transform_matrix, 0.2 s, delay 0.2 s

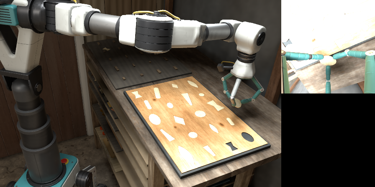R 132 -842 55, -4 1 -100, 96 -28 -4, 33, tips 0 -22 167, 19 12 167, -21 12 167. Base. Camera -826 -747 716, 80 23 -56, 28 -96 0
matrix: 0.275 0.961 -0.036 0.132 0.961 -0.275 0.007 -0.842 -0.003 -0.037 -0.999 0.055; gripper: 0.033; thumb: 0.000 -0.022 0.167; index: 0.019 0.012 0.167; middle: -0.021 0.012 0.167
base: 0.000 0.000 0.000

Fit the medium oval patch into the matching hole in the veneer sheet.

matrix: -0.024 0.999 -0.037 0.056 1.000 0.024 -0.003 -0.874 -0.002 -0.037 -0.999 0.041; gripper: 0.018; thumb: 0.000 -0.020 0.166; index: 0.016 0.012 0.166; middle: -0.016 0.009 0.164
